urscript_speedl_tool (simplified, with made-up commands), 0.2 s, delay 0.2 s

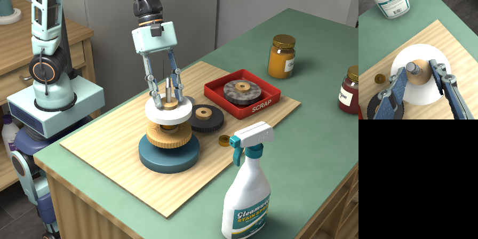R -27 642 970, 22 86 -45, -90 0 -44, 46. Base. Camera 842, 0 59 80, 100 0 0

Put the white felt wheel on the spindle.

speedl(in_tool([-0.011, 0.000, 0.019, 0.01, -0.03, 0.01]), a=5)
rq_move(136)
set_base([0.000, 0.000, 0.00])
